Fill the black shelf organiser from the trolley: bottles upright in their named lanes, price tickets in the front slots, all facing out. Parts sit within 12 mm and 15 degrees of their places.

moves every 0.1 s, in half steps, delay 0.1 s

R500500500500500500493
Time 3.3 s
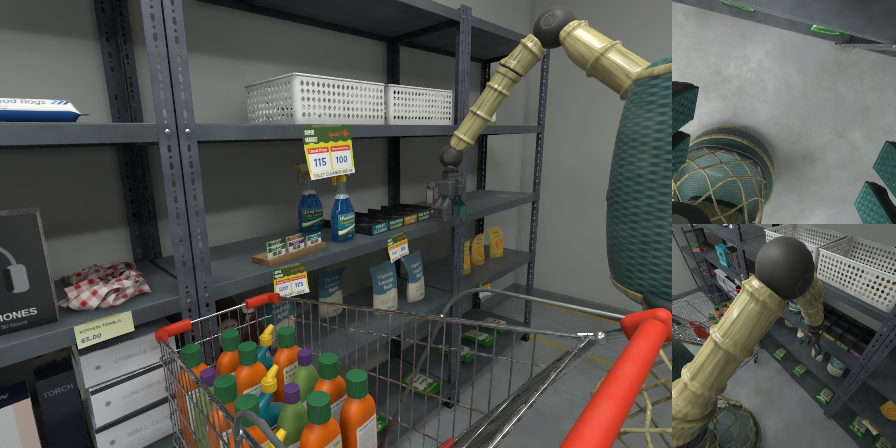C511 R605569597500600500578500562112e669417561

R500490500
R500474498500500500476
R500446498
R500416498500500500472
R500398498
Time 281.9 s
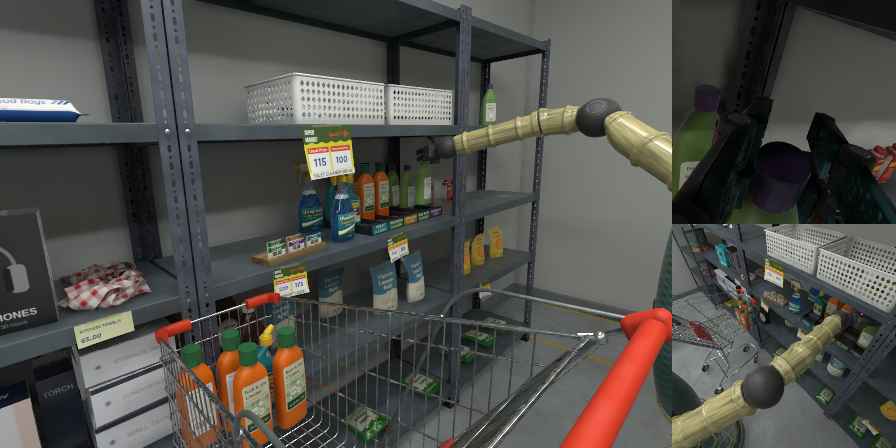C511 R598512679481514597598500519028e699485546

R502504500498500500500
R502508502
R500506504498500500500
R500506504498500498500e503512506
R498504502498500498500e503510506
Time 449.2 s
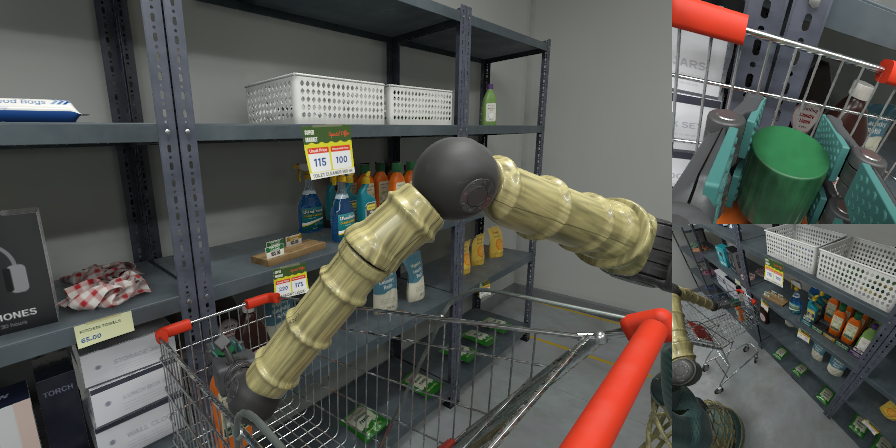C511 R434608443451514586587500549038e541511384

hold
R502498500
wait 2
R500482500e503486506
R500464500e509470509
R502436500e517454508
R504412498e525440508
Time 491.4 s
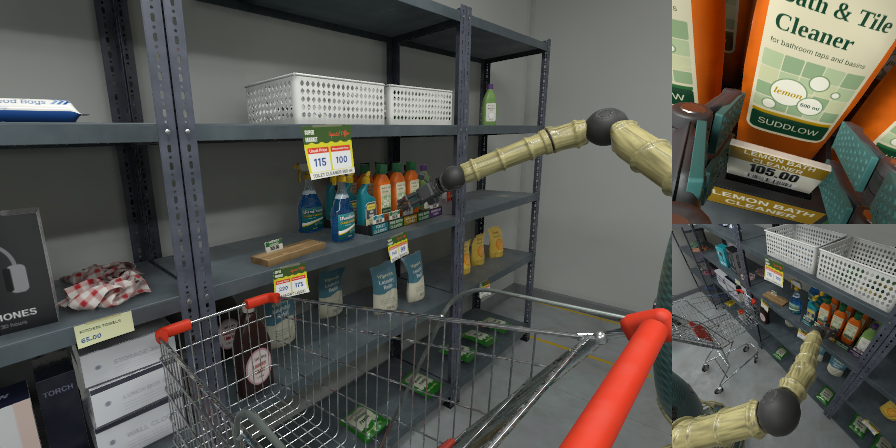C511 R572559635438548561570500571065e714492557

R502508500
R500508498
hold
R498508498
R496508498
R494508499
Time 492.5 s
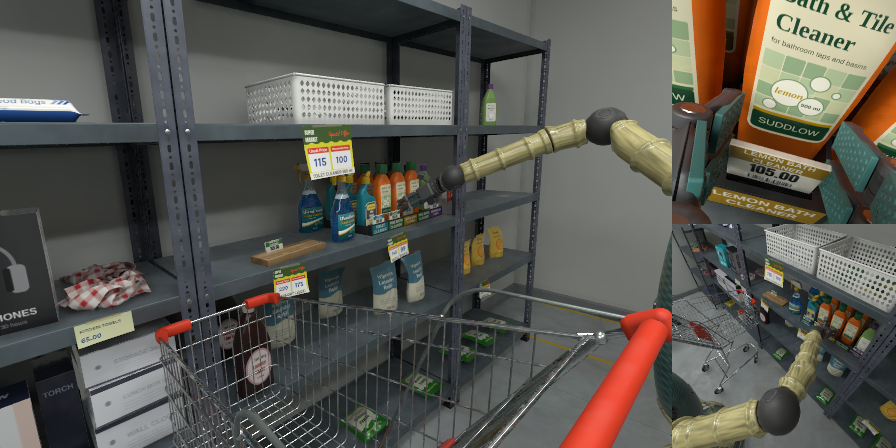C511 R572559635438549561570500571065e713492557

R500506504
R502508504
R506508503
R508508501
hold
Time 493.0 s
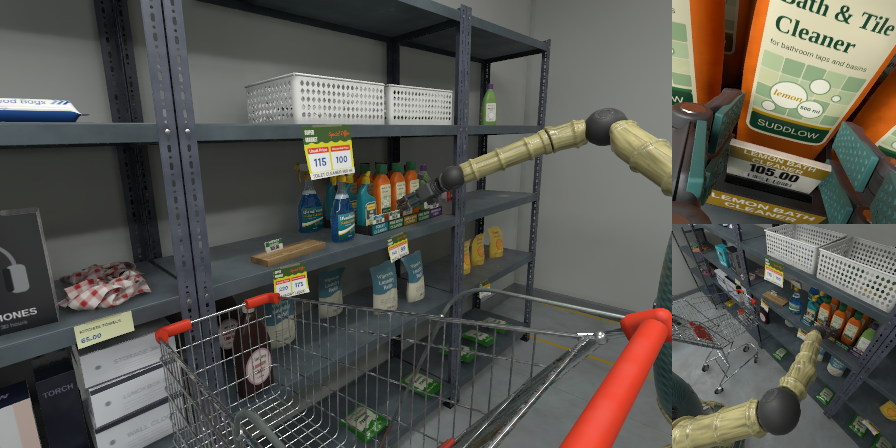C511 R572559635438548561570500571065e713492557

R504508500
R504508498
R502508496
R500508496
R496508496
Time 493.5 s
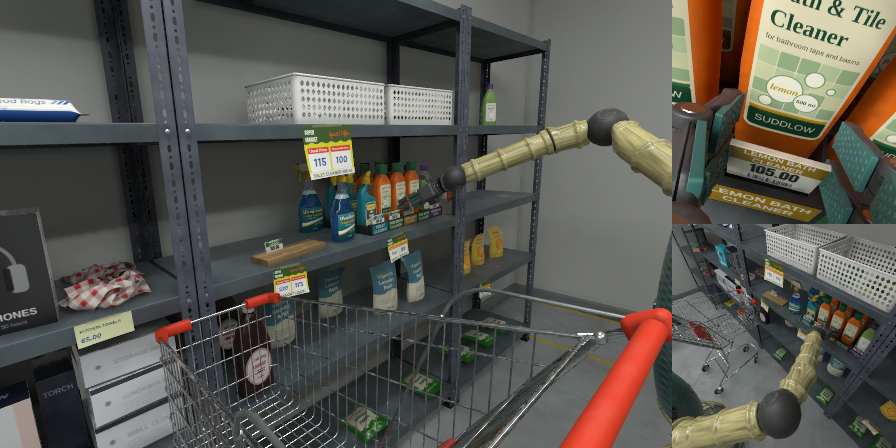C511 R573559635437548561570500571065e715492558

R495508494
R498504498
R500500500
R500500500
R500504500
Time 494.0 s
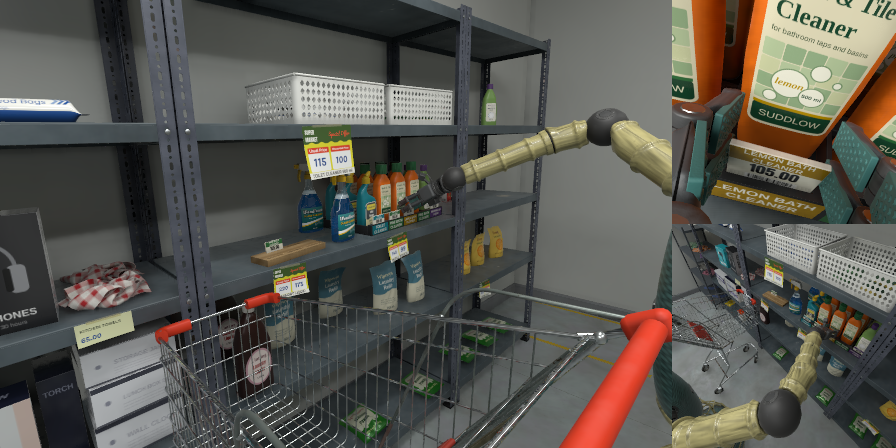C511 R573560635438549561570500571065e714492557

R500506500
R500506498
R498508498500498498500
R498508498
R500506498
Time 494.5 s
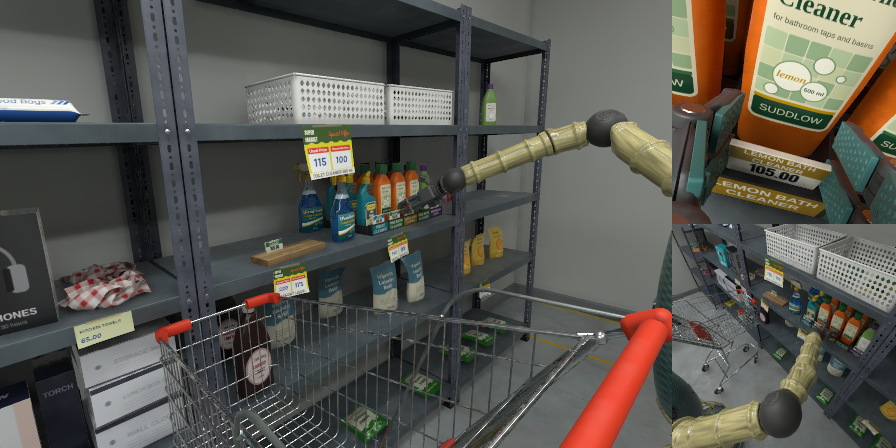C511 R573561635438549561570500571065e714493558

R500508500
hold
R500510500
R500510500500502500500
hold
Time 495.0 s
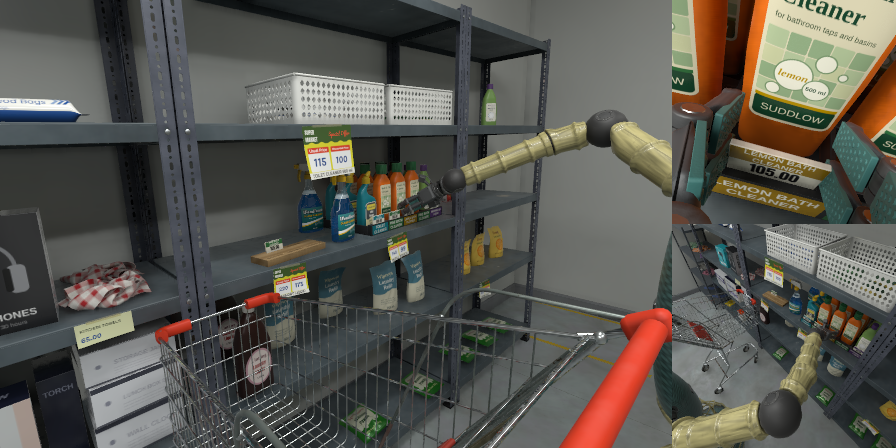C511 R573562634437549561570500572065e714493558

R498508500
R498508500500500500500
R498500500
hold
hold
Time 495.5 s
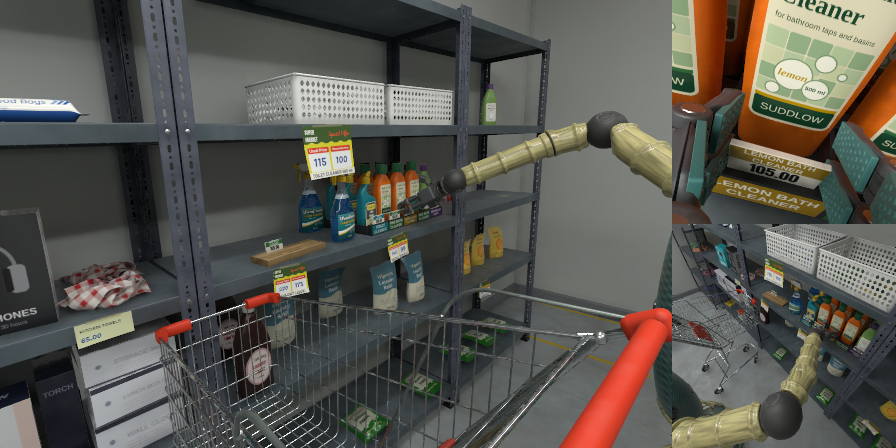C511 R573562634437548561570500572065e715494558

hold
hold
R500500500500500500510
R500500500500500500508
hold
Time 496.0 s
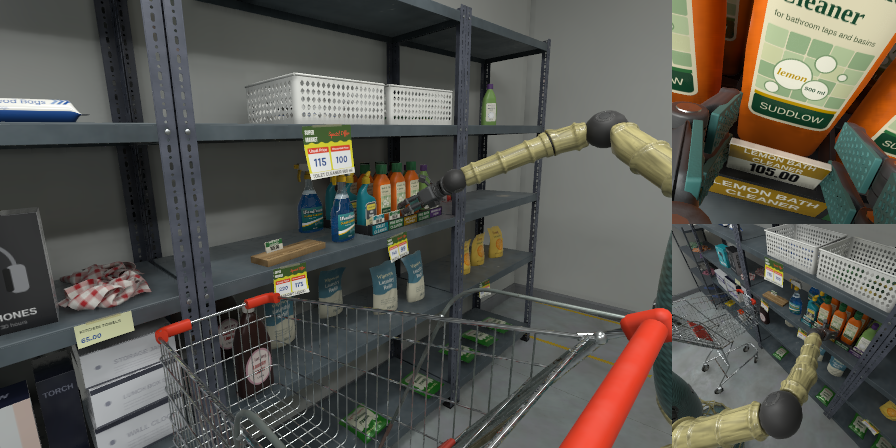C511 R573562635437549561570500572074e715494558

hold
hold
R507498489
R520496478
R544488458
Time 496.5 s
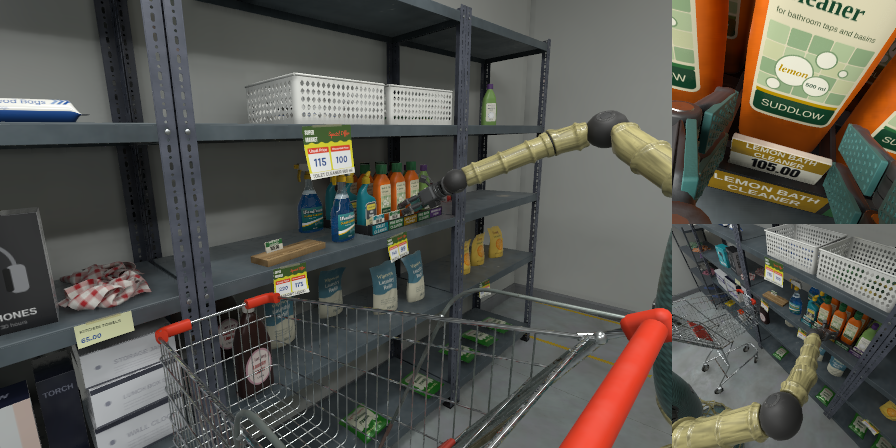C511 R574562634438549561570500572073e716494558

R564482438
R573478425
R571478425
R555484442
R535492463
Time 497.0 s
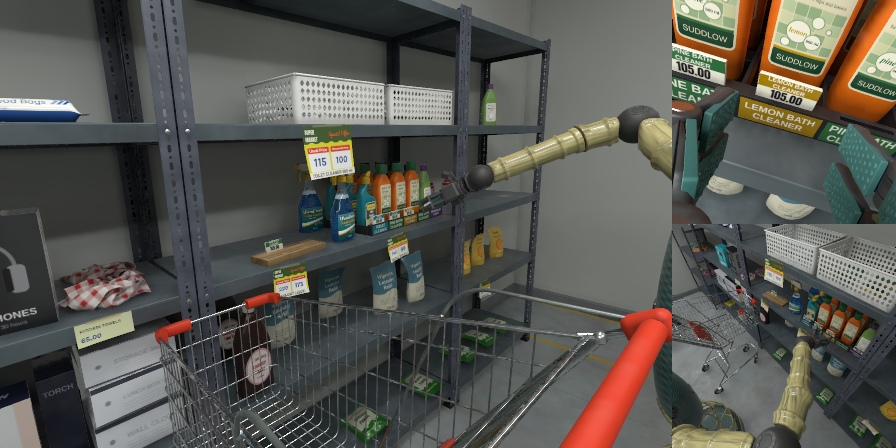C511 R590557617437548561570500572073e737491556

R516498482
hold
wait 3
R500498498
hold
R500498500
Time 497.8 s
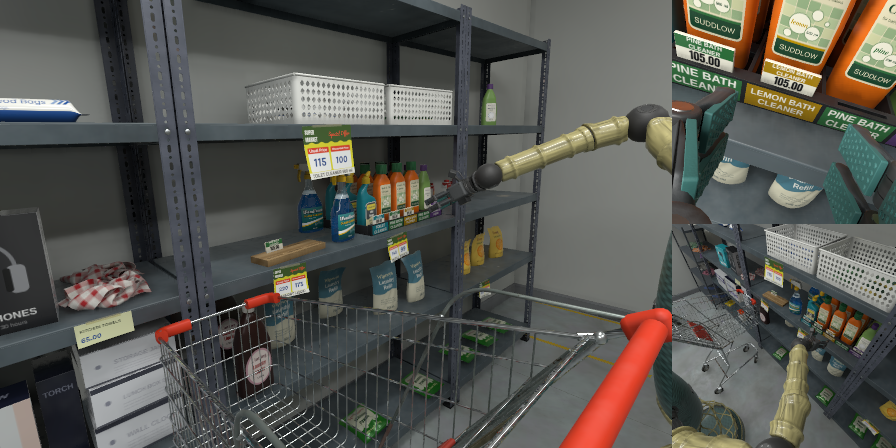C511 R595556613437548561570500572073e743490555

R500500500
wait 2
R487500489
R471500475
R447502455
R426502437500498500500
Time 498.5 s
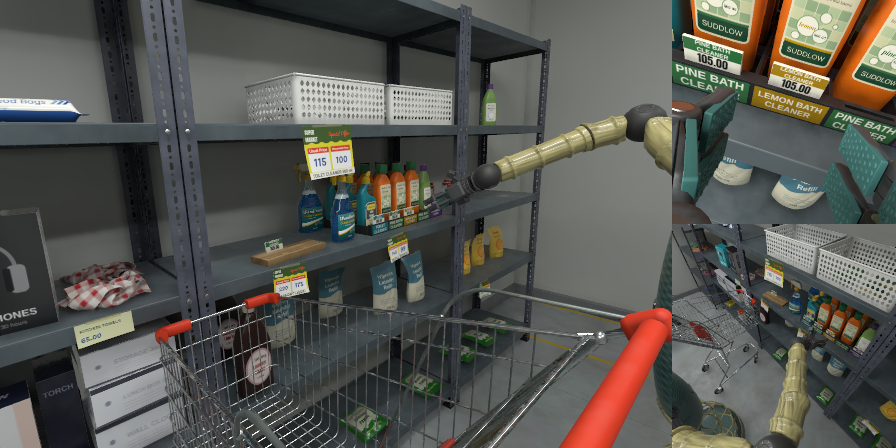C511 R593556611437548561570500572073e740490555

R412502426
R408504422
R408502420500498500500
R408504420
R408502422500498500500
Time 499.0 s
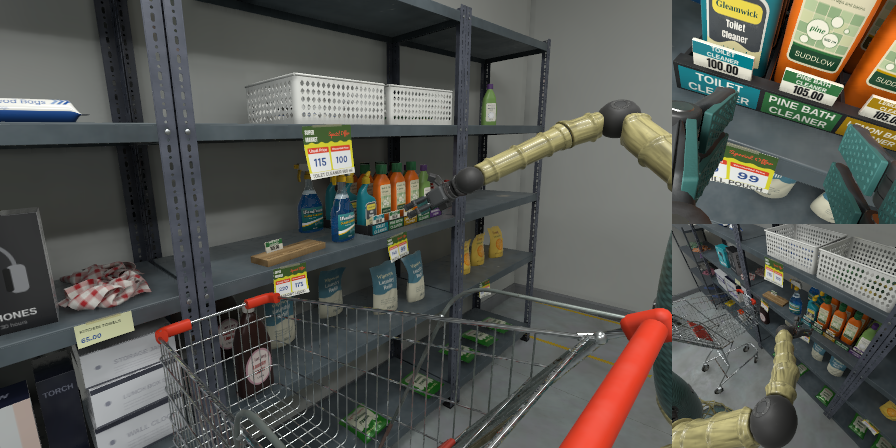C511 R569557591437549560569500573073e718486554

R406504423
R408504422500498500500
R408504420500496500500
R408504420
R408502422500498500500
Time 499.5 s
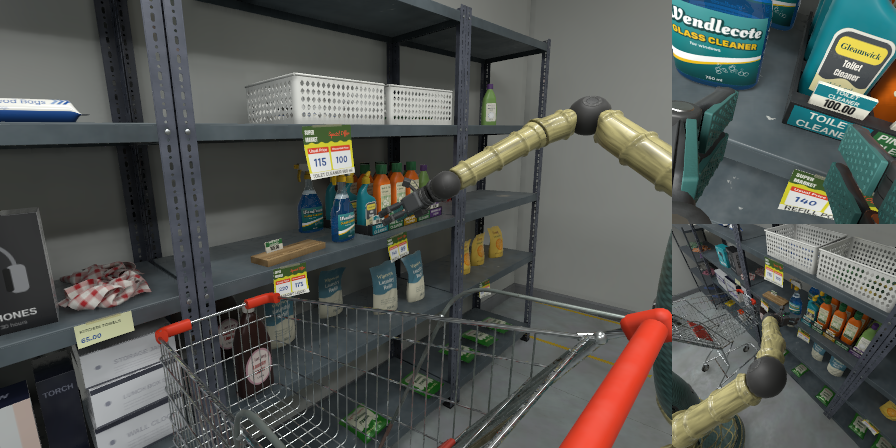C511 R544559569436549559567500574073e690483547

R408504422
R408504420500498500500
R408504420
R408502420500496500500e413516454
R410502420e417522456
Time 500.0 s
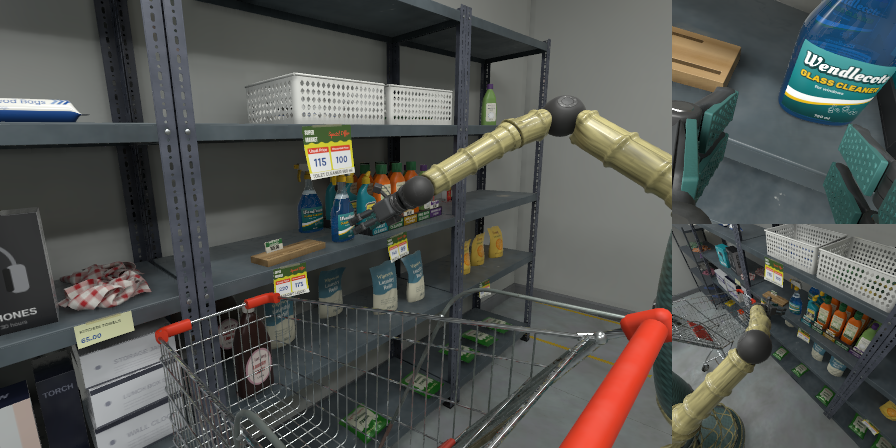C511 R518560547436550558567500574073e663484534

R410504424e417524448
R408504422500498502500e416526444
R408504424e418530442
R406504443500498500500e422538443
R404508465e427548449
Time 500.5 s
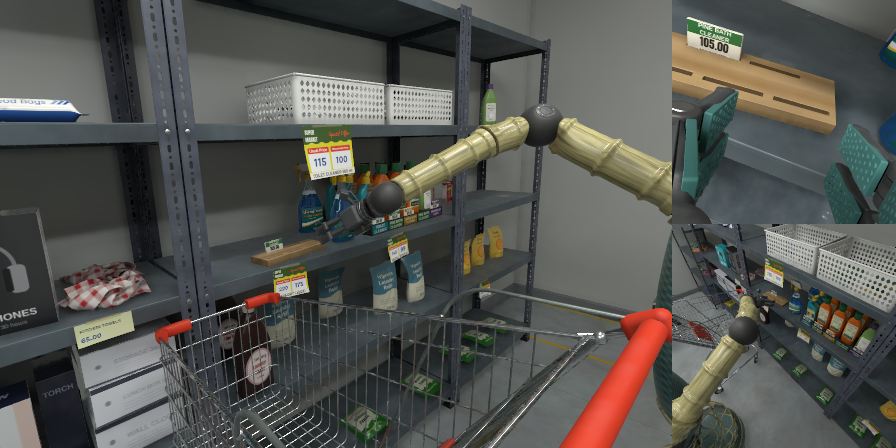C511 R492561526435550557565500576073e640491519

R409508495e434556460
R415508516500498502500
R420508530
R425506531
R440506524
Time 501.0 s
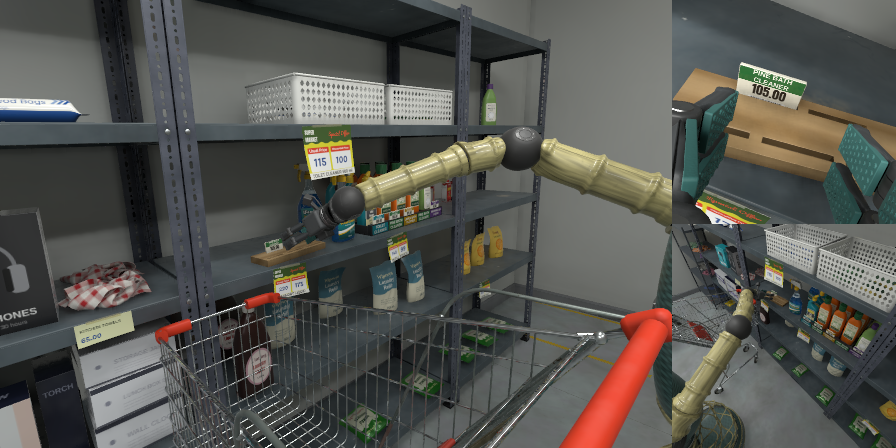C511 R467563524434551556565500576073e621507507

R462504518
R483498512
hold
hold
hold
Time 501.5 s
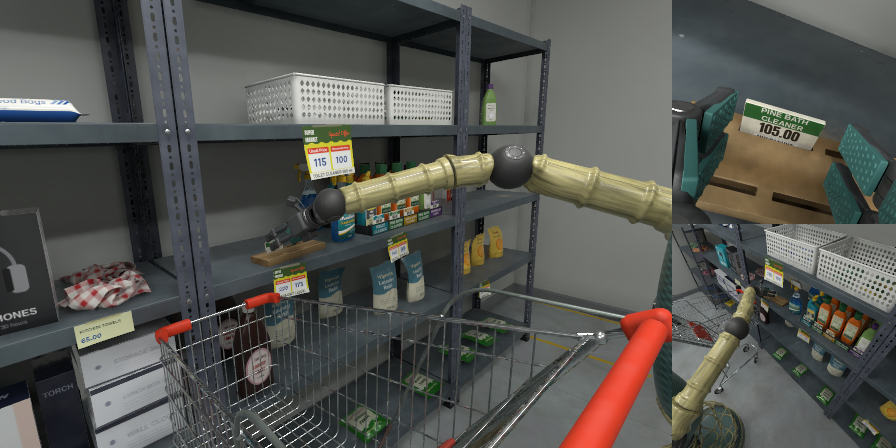C511 R458564528434551556564500576073e614516502

hold
hold
R487504509e490524497
R474508519e479542486
R468512523e472550479
R468506523
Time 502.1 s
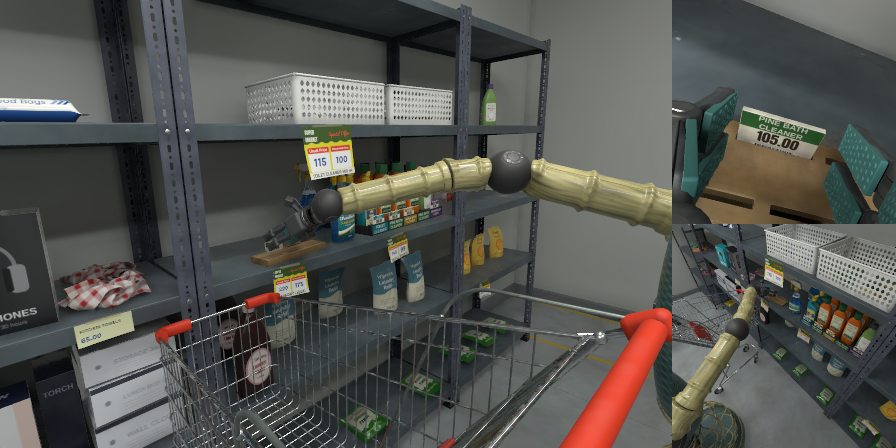C511 R455565530434551556564500576073e612521500

R474502519
R481502516
R491500509
hold
R500498500
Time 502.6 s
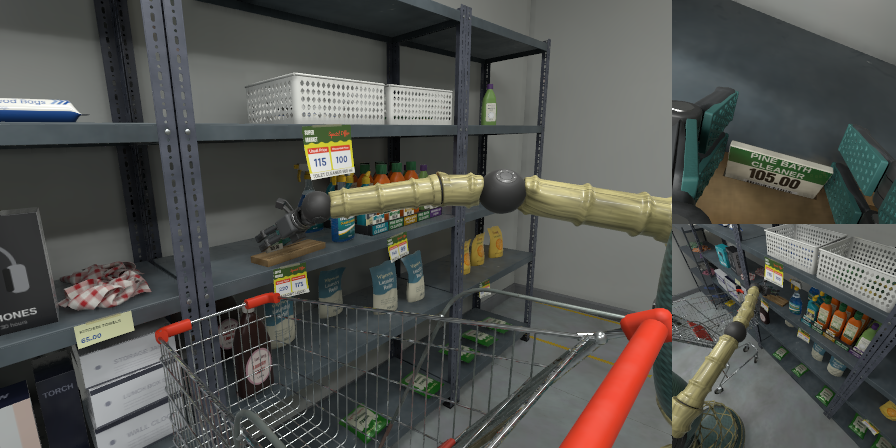C511 R448567535434551556564500576073e606531494

hold
hold
R500500500500500500481
hold
hold
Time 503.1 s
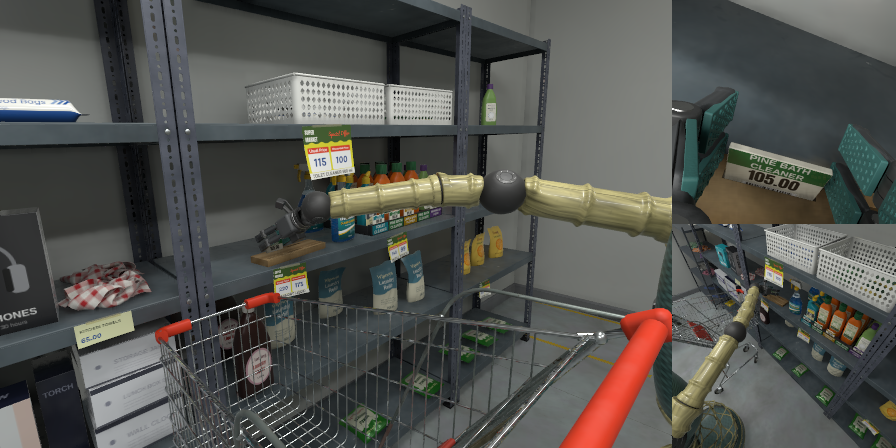C511 R448567535434550556564500576071e606531494

hold
hold
hold
R500484500
R502470498
R513468487
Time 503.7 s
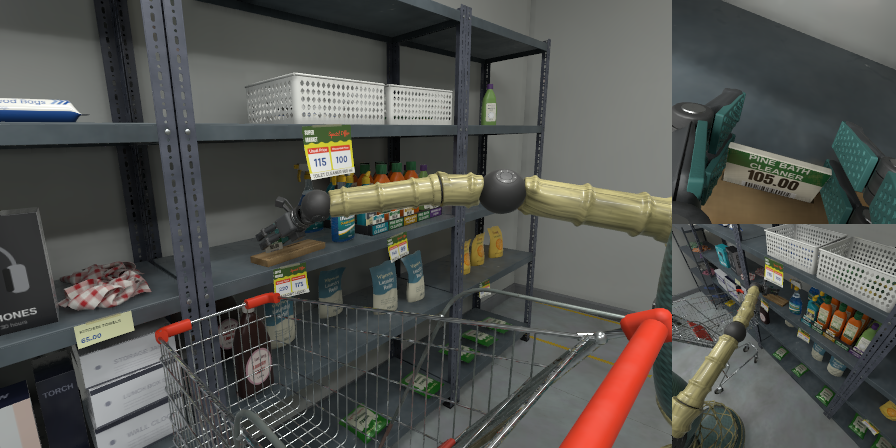C511 R448564535434550556564500576064e606531494

R526478475
R544486460e540426540
R563494442e548414544
R576496432500502498500e551410531
R581498428e550414521
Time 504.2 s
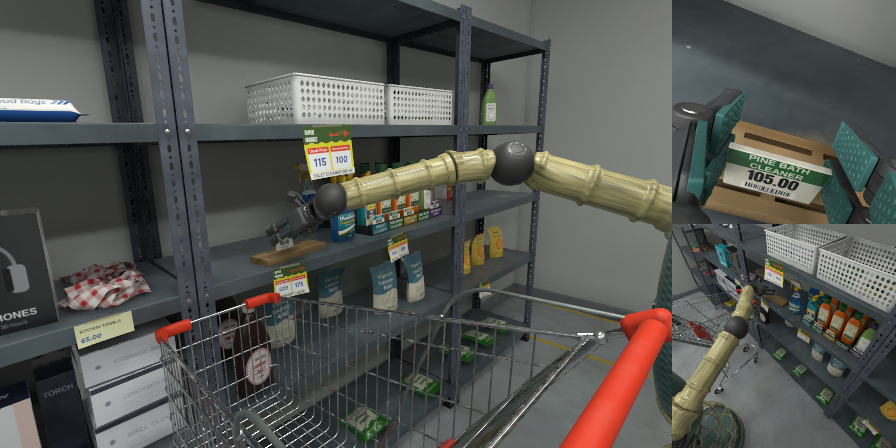C511 R458560526433549556564500576064e615514501

R589498447498502498500e555422527
R595496483e562432538
R595496527498502498500e569444552
R592496561e574456561
R590496578e579466567
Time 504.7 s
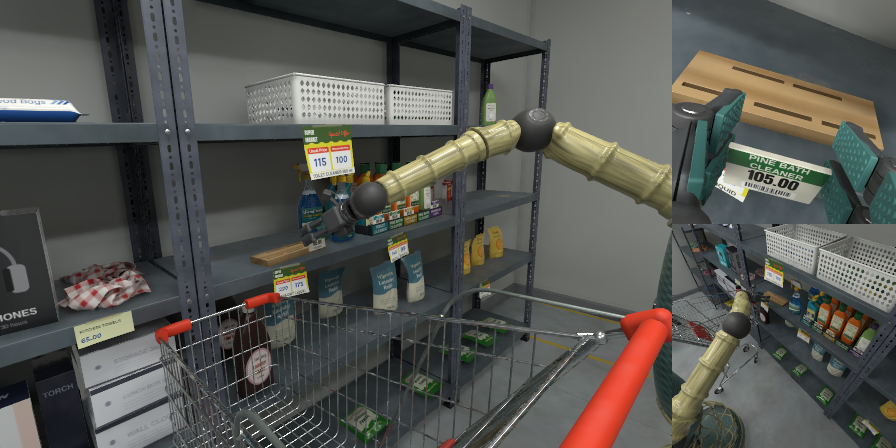C511 R485559520434550557566500575064e632493511

R592494583500502498500e583470566
R595492585e587472564
R595492585500502500500e588476560
R593494585e590482558
R593494585e592484553
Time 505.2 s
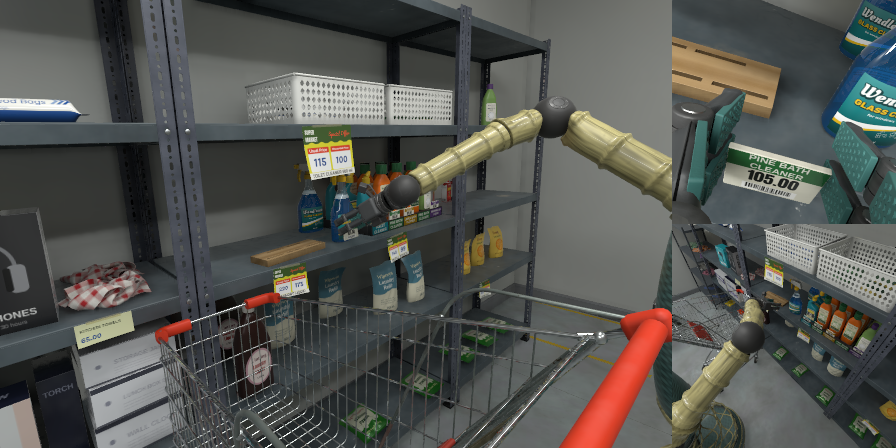C511 R511558542435549558566500575064e655484528

R595494585500502498500e593488549
R594494583e595492547
R593492585e595494543
R592494583498504500500e596498539
R594494583e596500535
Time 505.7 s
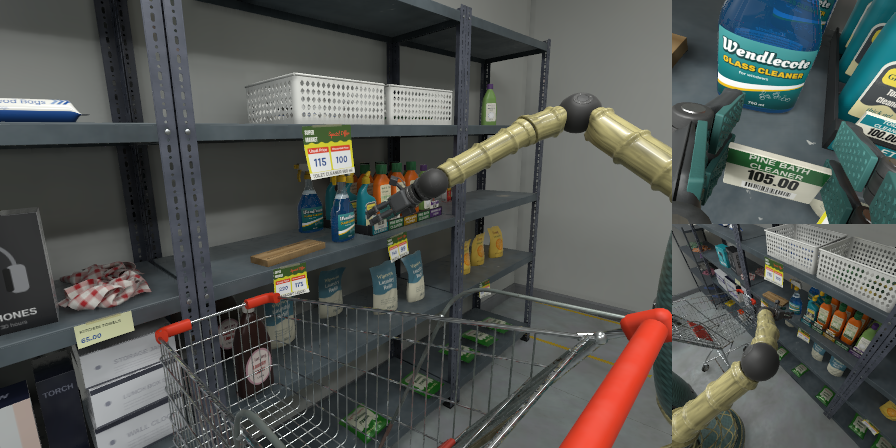C511 R537556566436550558567500574064e682481542

R594494583e597502531
R592492582e597506527
R592494582500502498500e595508523
R592494583
R592492582500502500500
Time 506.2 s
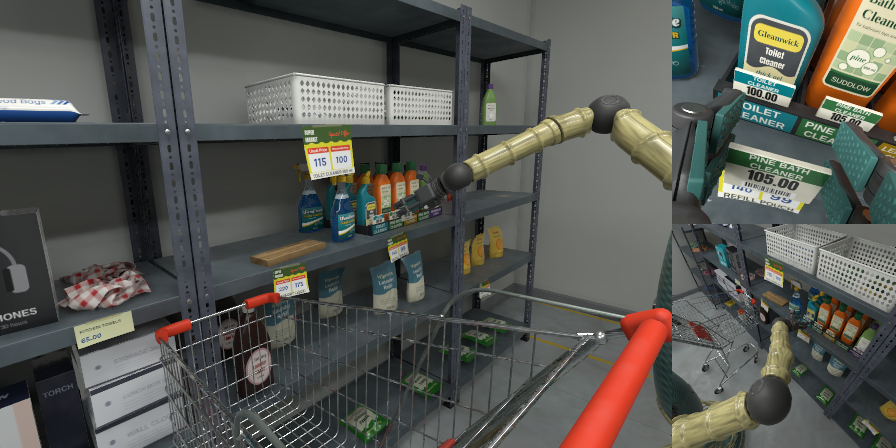C511 R563554589437550559568500573064e709483551

R594492581
R594494583
R592494582500502500500
R592494582
R587494586
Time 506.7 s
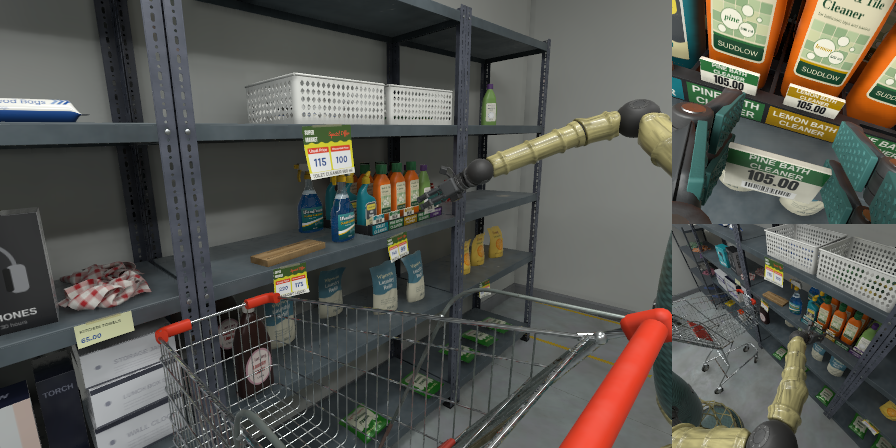C511 R589553612437550560569501572064e735487554

R581498591500502498500
R553506593
R519512593502502500500
R484512584
R457506571
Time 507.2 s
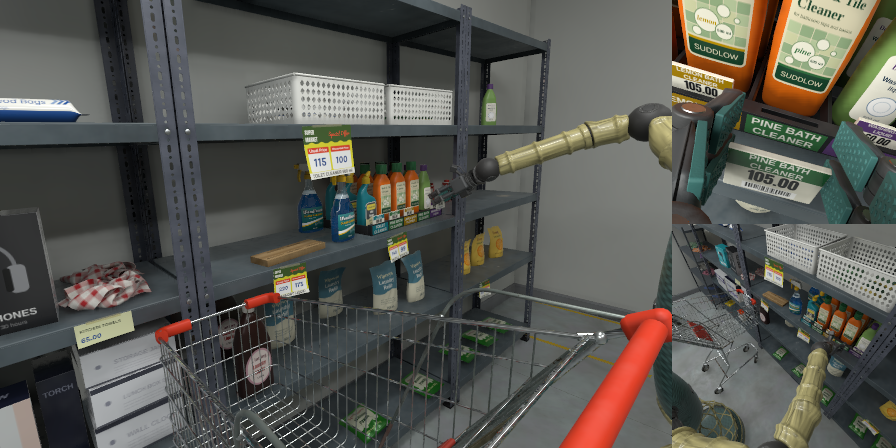C511 R603554638438550560570500572064e745490555

R447502555
R448502543
R459504534
R468506527
R479504514
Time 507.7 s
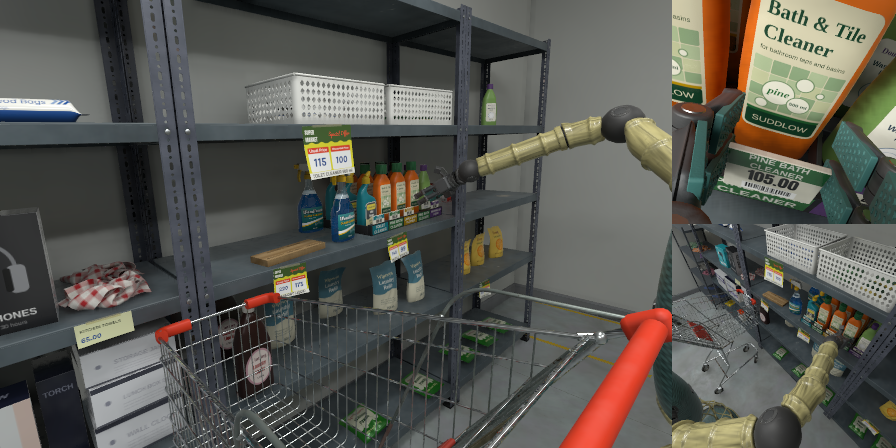C511 R592556652438550561570500571064e726490557

hold
hold
hold
hold
R498500498500500502500
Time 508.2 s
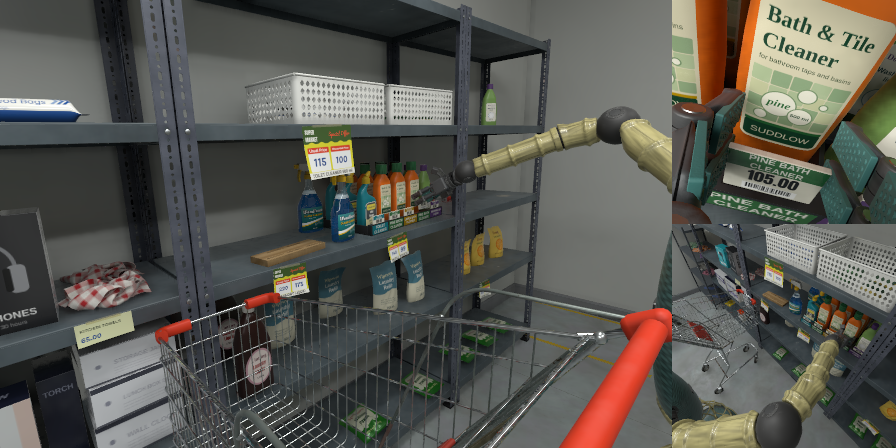C511 R590556653438550561570500571064e723491557

R500502498502500504500
R500504498507500505500
R500504500507500505500
R500504500507500507500
R500504498507500507500
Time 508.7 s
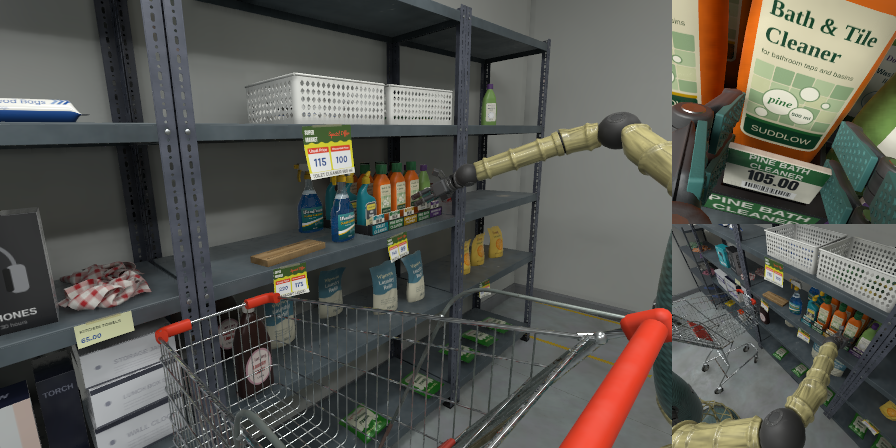C511 R590557653437545563570500571064e726495559

R500504498507500507500
R500508498507500507500
R500508498
R500510500
R498510498
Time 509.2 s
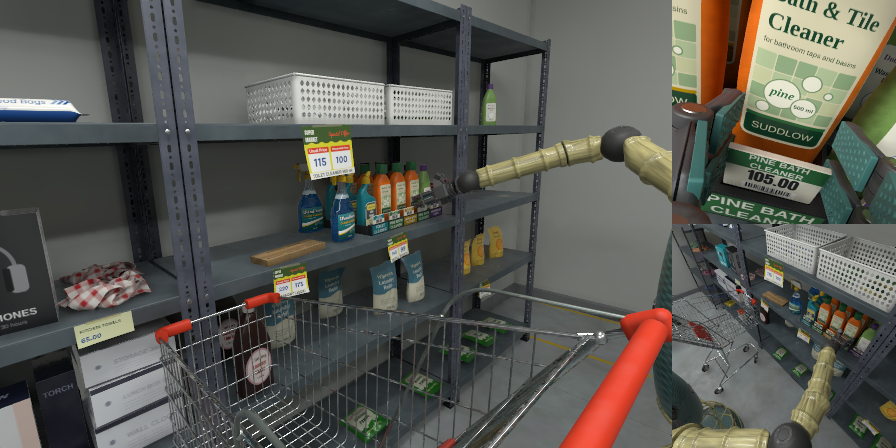C511 R590559653435538565571500571064e732506564

R498516500
R500516502
R500510500
R500508500
hold
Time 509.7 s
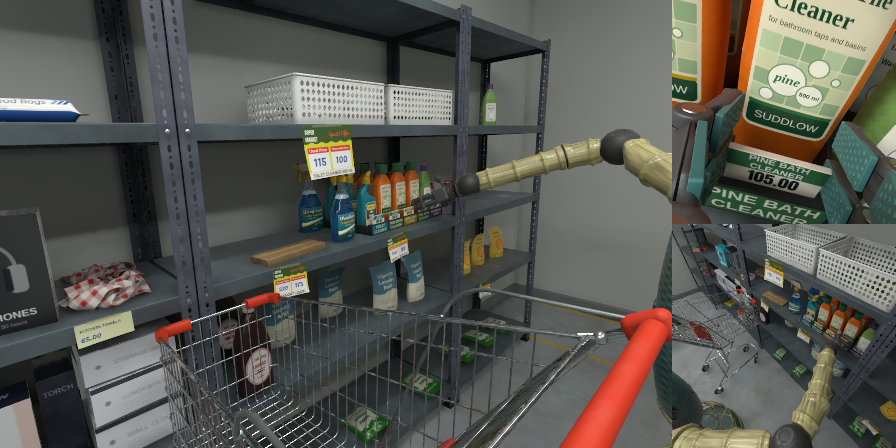C511 R590561653434538565570500571064e732508565

hold
R498500500500500500500
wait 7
R500500498500500500510
R500500498500500500509
hold
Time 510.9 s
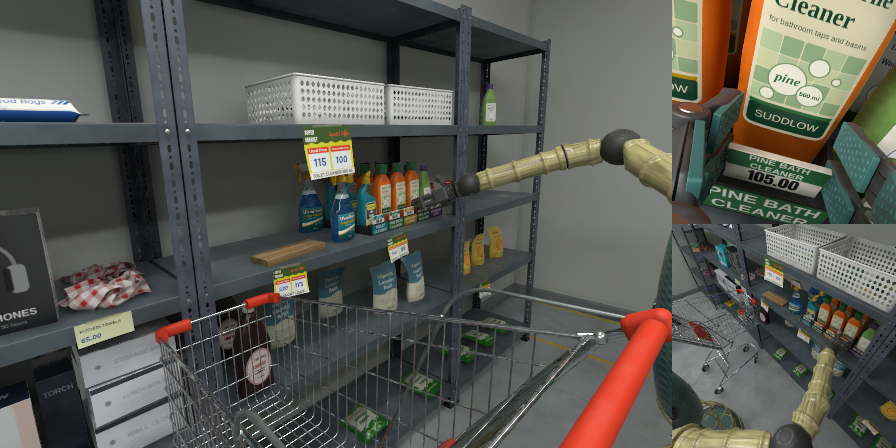C511 R590562653434538565570500571073e733508565

hold
hold
R507500491
R520498478
R540482460
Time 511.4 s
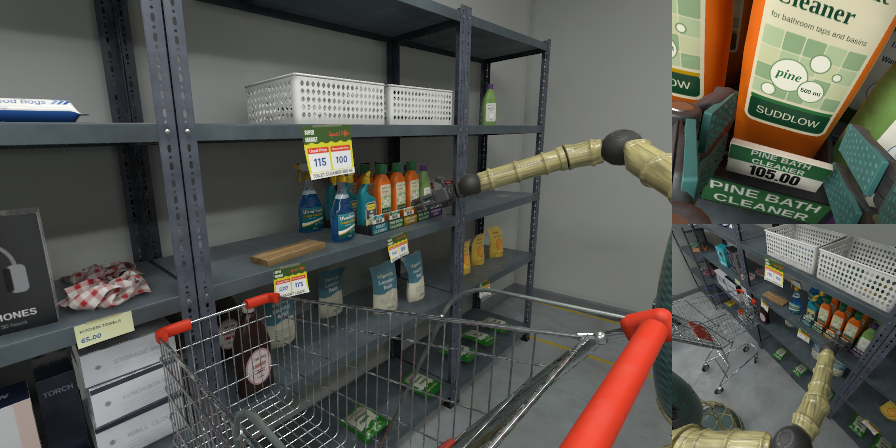C511 R591562652434538565570500571074e734509565

R557464444
R566450433
R568446429500500500503
R569444427e591474463
R571444427498498498518e590476459
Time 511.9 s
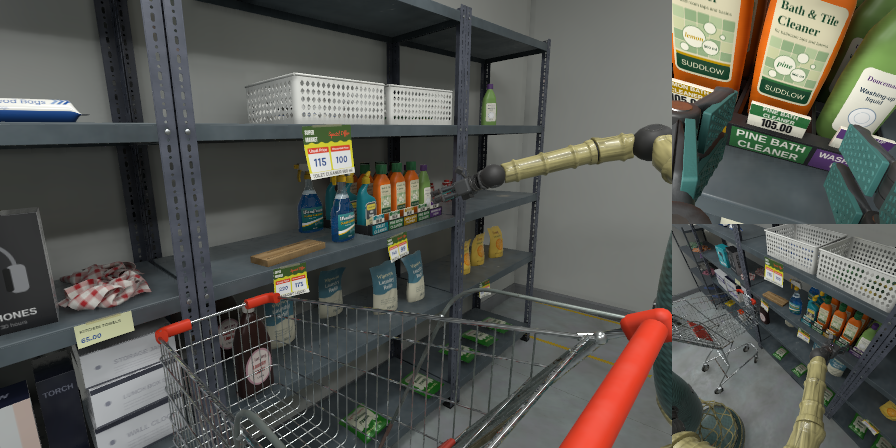C511 R608551635434537565571500571076e755506560

R571442427e591486461
R571444429500500500519e589494461
R568448431500500500500e583502462
R560452438498500498510e575510465
R544464454e556508473
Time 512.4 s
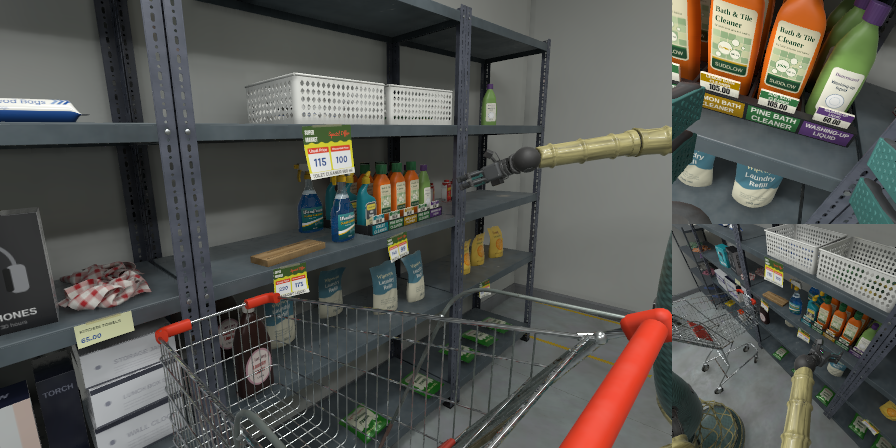C511 R628536616434538565570500571109e780503550

R527478471
R511488485
hold
hold
R500500500
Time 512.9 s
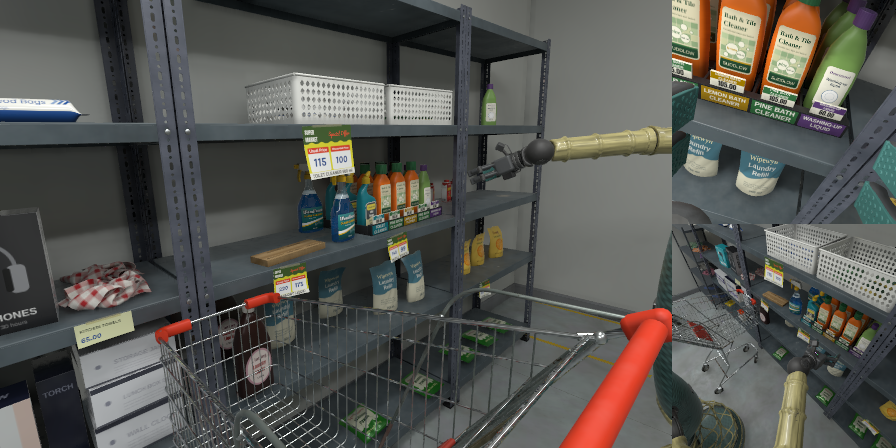C511 R633531610434538565570500571112e788505546

hold
hold
hold
hold
hold
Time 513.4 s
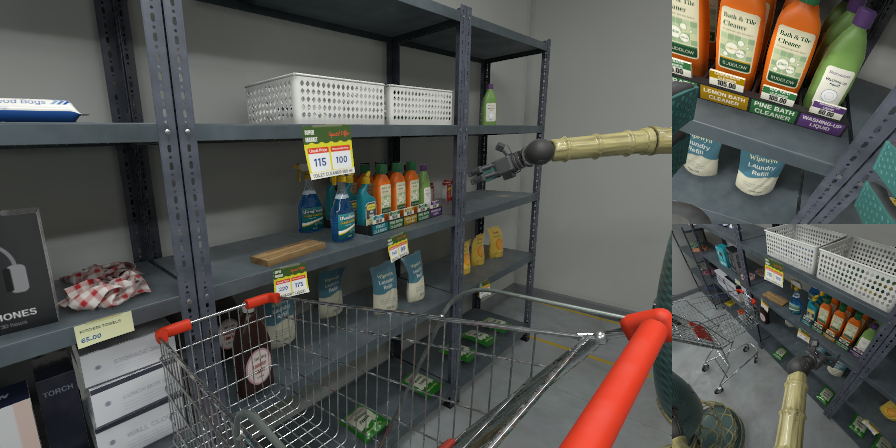C511 R634531610434539565570500571112e788505545

hold
hold
hold
hold
hold
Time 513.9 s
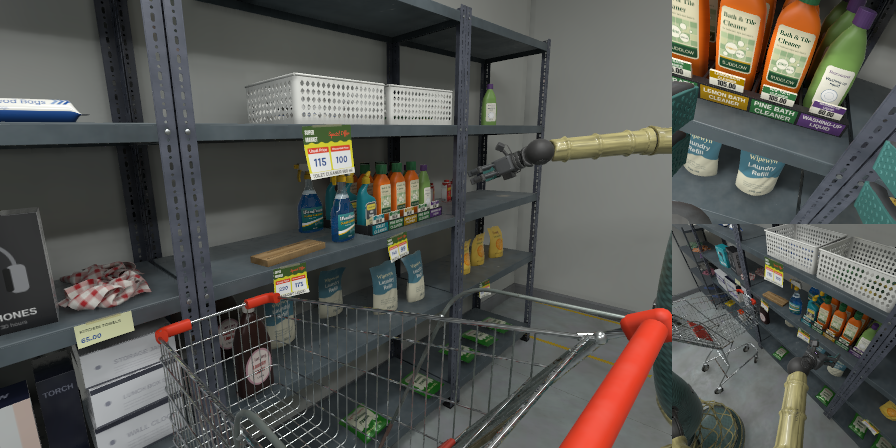C511 R634531610434539565570500571112e788505545

done
